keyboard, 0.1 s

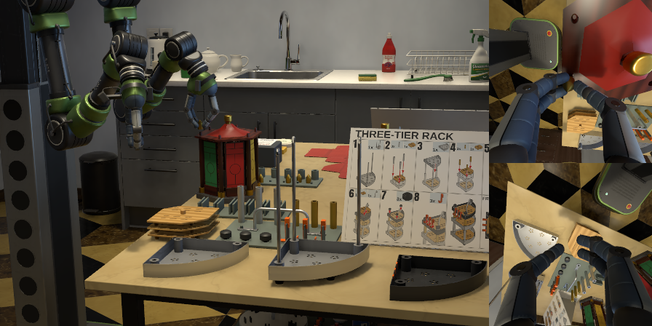R -273 376 1881, 0 100 0, -22 0 98, 19, tips 0 -18 145, 12 18 147, -12 17 146. L -138 408 2306, -6 100 2, 95 7 -30, 5, tips 0 12 145, 12 -10 146, -12 -11 146. Base. Camera 639, -1 22 97, 100 2 0

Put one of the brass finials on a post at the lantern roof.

L> f1 x5
